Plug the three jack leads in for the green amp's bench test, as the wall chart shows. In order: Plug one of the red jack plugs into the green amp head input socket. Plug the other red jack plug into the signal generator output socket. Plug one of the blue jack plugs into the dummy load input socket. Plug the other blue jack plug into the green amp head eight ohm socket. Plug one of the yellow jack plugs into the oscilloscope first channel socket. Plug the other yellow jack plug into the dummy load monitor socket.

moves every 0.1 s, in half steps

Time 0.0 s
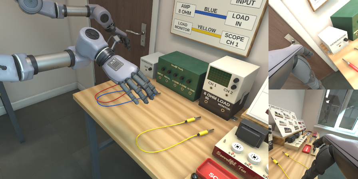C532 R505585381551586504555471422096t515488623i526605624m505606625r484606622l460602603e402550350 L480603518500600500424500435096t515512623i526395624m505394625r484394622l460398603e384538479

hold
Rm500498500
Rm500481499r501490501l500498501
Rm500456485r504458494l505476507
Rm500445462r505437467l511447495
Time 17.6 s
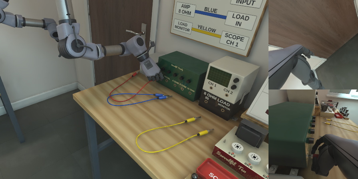C532 R533628478535588533545515412000t509536607i522557611m505545562r488543555l472540551e436574443 L377643589470594516432491427096t515512623i526395624m505394625r484394622l460398603e307562531

hold
hold
hold
hold
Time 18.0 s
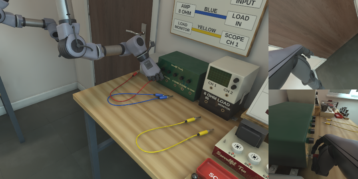C532 R533628478535588533545515412000t509536607i522557611m505545562r488543555l472540551e436574443 L377643589470594516432491427096t515512623i526395624m505394625r484394622l460398603e307562531

hold
hold
hold
R505498504t508513494i499485490
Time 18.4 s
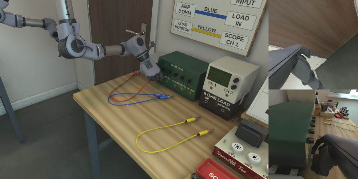C532 R533628478535588533545515412000t509536607i522557611m505545562r488543555l472540551e436574443 L377643589470594516432491427096t515512623i526395624m505394625r484394622l460398603e307562531

R500500500t502503499i500496498
R500500497t500499500i500501500
hold
Rt500499500i500501500
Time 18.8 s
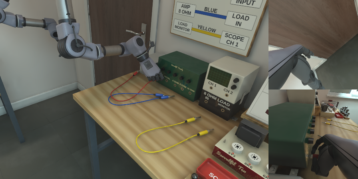C532 R533628478535587534545516412002t509535608i522558611m505545562r488543555l472540551e435573442 L377643589470594516432491427096t515512623i526395624m505394625r484394622l460398603e307562531

R498502499t500499500i500501500
R494502495500502500500t500496500i501504500
R488502489t503492500i501507499m500499504r500498504l500499503
R485502487499504502500t504493500m500499506r500499505l501498505
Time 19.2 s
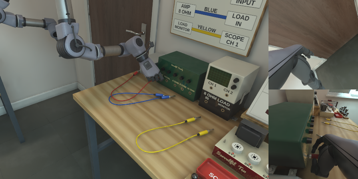C532 R532628477536587533544516412008t510531608i522562611m505544563r488542556l472540551e434573441 L377643589470594516432491427096t515512623i526395624m505394625r484394622l460398603e307562531

R483502486t504498501i500503499m500500506r500500506l501498506
R486502488t503501501m500500506r500499506l500499505
R485502487499502502500i500499500m500500505
R485502487499504502500m500499504r500499503l500500502
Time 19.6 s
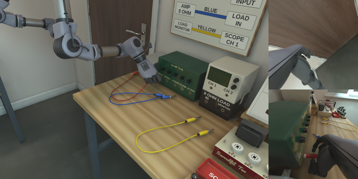C532 R529628474535588532542515411011t514528608i522565610m505544572r489541564l473538558e432572438 L377643589470594516432491427096t515512623i526395624m505394625r484394622l460398603e307562531

R486502488500504500500
R485502487500504500500t501500500r500500501l500500501
R485502487m500500501
R491502492499502502500
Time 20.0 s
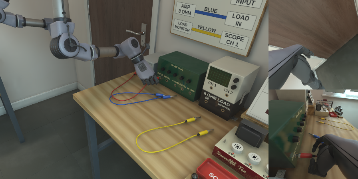C532 R526629471536588531540515410010t515529608i522564610m505543574r489540565l473538559e430571436 L377643589470594516432491427096t515512623i526395624m505394625r484394622l460398603e307562531

hold
hold
Rt500502500i500498500
Rt500505500i500495500
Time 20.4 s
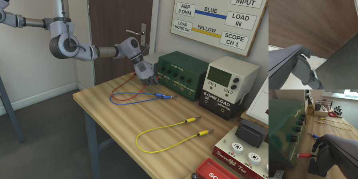C532 R525629471536588530539515409009t516529608i522563610m505543574r489540566l473538559e430571436 L377643589470594516432491427096t515512623i526395624m505394625r484394622l460398603e307562531

Ri500495500
Ri500495500
Rt500502500i500495500
Rt500502500i500495500
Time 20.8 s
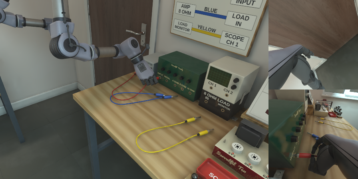C532 R525629471536588530539515409001t516534609i522557610m505543574r489540566l473538559e430571436 L377643589470594516432491427096t515512623i526395624m505394625r484394622l460398603e307562531

Rt500503500i500494500
Rt500504500i500495500
Rt500502499i500497498
Rt501509496i499491494m500500497r500500498l500500498
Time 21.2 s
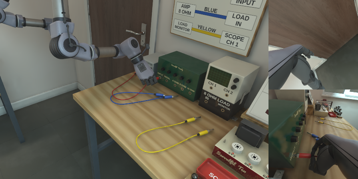C532 R525629471536588530539515409000t515535609i521553611m505543574r489540566l473538559e430571436 L377643589470594516432491427096t515512623i526395624m505394625r484394622l460398603e307562531

Rt502515492i499486490r500500497
Rt503516492i499485490m500500497l500500497
Rm500500497r500500497
Rt503515492m500500497r500500497l500500498
